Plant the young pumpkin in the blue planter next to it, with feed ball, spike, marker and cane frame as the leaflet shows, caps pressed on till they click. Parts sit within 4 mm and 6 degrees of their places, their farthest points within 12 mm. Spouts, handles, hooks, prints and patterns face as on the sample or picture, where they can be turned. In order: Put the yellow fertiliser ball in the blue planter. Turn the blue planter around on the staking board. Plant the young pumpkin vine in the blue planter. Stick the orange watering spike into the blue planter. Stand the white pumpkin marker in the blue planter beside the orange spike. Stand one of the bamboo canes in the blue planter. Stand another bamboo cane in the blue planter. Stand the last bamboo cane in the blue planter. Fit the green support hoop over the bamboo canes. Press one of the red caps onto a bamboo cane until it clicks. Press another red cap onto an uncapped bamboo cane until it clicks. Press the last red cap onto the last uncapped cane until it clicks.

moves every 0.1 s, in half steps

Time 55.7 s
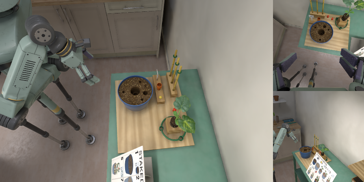C560 R451640355539592510524500403120e375646309

hold
B495499500
B483496500
B468493500
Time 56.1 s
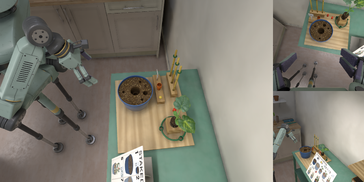C560 R447640353539592510524500403120e372646308

B455490499
B450489499
B452490500
B458491500
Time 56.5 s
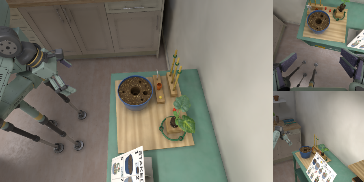C560 R427640343539592510524500403120e354646299

B472494500
B489497500
hold
hold
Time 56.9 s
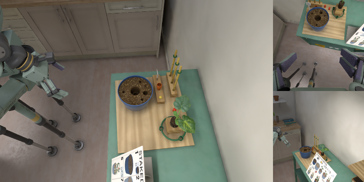C560 R423640340539592510524500403120e347646295

hold
hold
hold
R522508504501502502460e497484505
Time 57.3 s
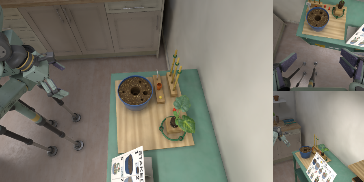C560 R424640341539592510524500403120e347646295

R546516510501502502460e495460514
R570524514499504504460e512450515
R589528515500506506460e544454511
R598532517500506506460
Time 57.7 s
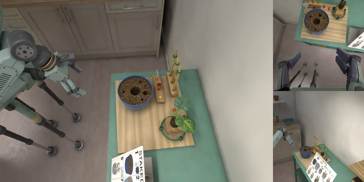C560 R440645343535593509520502402098e351637298

R600532516498508507460e594480503
R600530518498510509460e609490505
R600530518499512511460e609490514
R600530516499514513460e610490522
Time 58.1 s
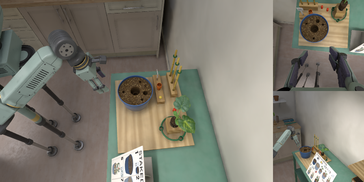C560 R461652347527596505512502401061e373633300

R600528518498516515466e616496529
R600528518498518517500e614496539
R600528518498518517500
R600530516498516517500
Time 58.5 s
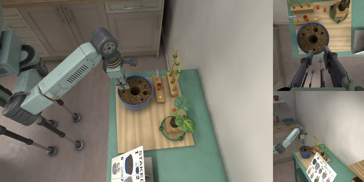C560 R483658351513599502499502400032e398632308

R598530517498514515500
R598534517499512511500
R596536519498510507500
R598538519498508507500
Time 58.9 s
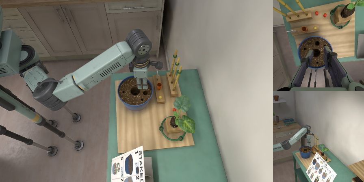C560 R504666354504600501490501400032e419633323

R596540519499506504500
R594540518499506504500
R588538517499506502500
R560540515498504501500
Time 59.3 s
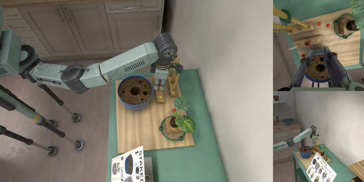C560 R523674358500600501486501401032e437639343

R531538508
R513522501
hold
R502500501
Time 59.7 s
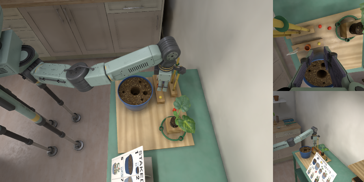C560 R526678358500600500486500401032e439642347

R501500502500500500500
R500500500
hold
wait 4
R502520499
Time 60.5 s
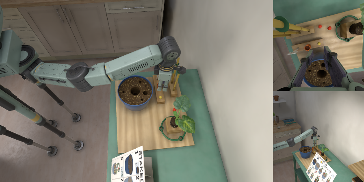C560 R526678358500600500486500401032e440642347

R502542499
R501562498
R501570498
R502568499
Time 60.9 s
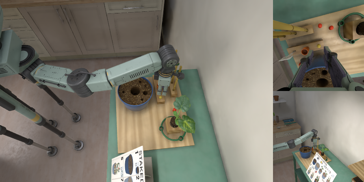C560 R526690358500600500486500401032e439647342

R502560499
R500556500
R499552498
R499540498
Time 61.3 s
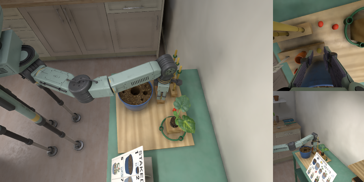C560 R527703358500600500486500401032e439653339

R500528500
R501514502
hold
hold
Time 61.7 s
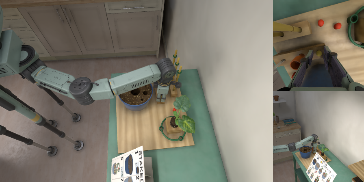C560 R527707358500600500486500401032e439655338

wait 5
R500502500500500500481
R498502499
hold
hold
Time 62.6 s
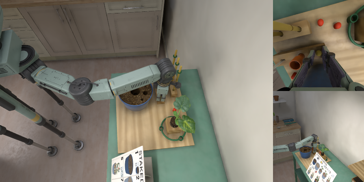C560 R526707358500600500486500401019e439655337

hold
hold
hold
R500500500500500500495
hold
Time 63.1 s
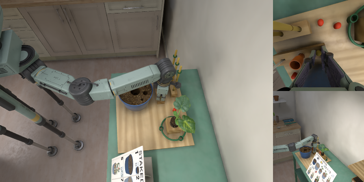C560 R526707358500600500486500401016e439655337

hold
R500480500
R500456500
R500430500
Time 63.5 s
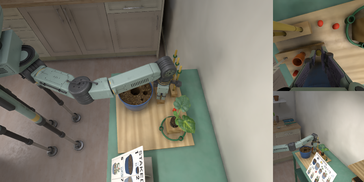C560 R526702357500600500486500401016e439653338

R496416501
R481412499
R464412495
R446422494
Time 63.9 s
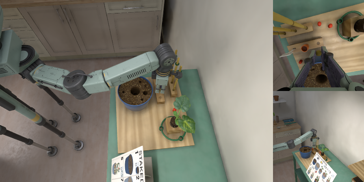C560 R522684357500600500486500401016e436643338

R433434498
R418454502
R410472506
R411494508501500502500
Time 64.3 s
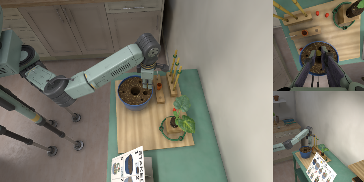C560 R505673358501600500486500401016e424636326

R418514510
R440526508
R466526503
R486518502
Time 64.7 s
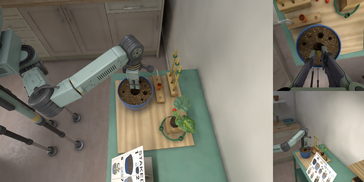C560 R492677359501600500486500401016e414636317

R496508501
hold
hold
hold
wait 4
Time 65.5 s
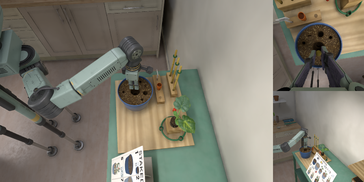C560 R491678359500600500486500401016e414637316

R502516499
R502532499
R502538499
R502534499
